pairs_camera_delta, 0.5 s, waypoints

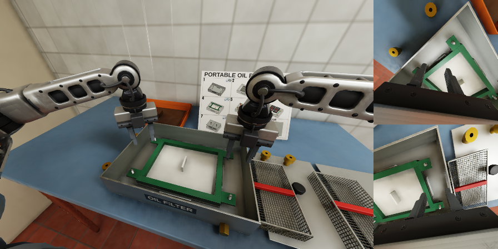R 152 91 366, 0 81 58, 95 19 -25, 46. L -147 48 427, 0 82 58, 94 -20 28, 46. Base. Head 19 36. Camera 402, 0 -81 -58

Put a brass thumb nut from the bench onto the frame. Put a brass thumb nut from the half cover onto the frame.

R: position x=+140 y=-17 z=+24 rotation rx=-0.3 ry=+4.3 rz=+2.9 | L: position x=-50 y=-41 z=+57 rotation rx=+0.4 ry=-31.7 rz=-22.2 | base forward=+0 left=+0 turn_left=+0.0
